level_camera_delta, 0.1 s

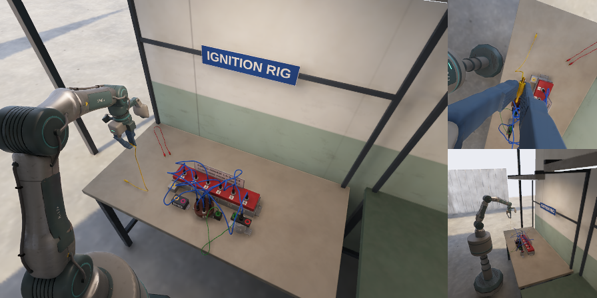R -389 750 757, 0 100 0, 43 0 90, 9. Base. Camera 1179, 1 71 70, 100 -2 0

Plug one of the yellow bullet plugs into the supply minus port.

R500500500500500500491 B500500500
